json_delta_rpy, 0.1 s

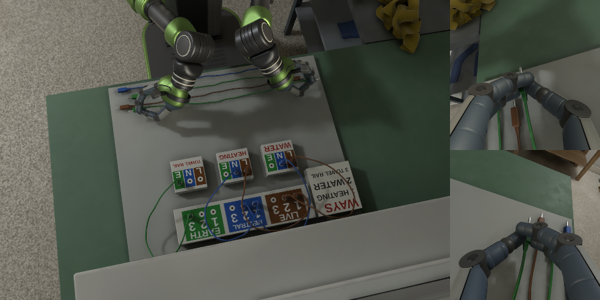R 479 -222 55, 0 -81 -59, -91 -24 33, 0, tips 0 -6 143, 12 -2 142, -12 12 147. L 479 252 56, -1 81 -59, 92 -23 -32, 0, tips 0 7 143, 12 2 142, -12 -12 147. Base. Camera 899 -114 992, -27 9 -96, 20 98 4

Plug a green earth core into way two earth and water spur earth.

{"left": {"position": {"x": 0.5, "y": -0.1, "z": -0.1}}}
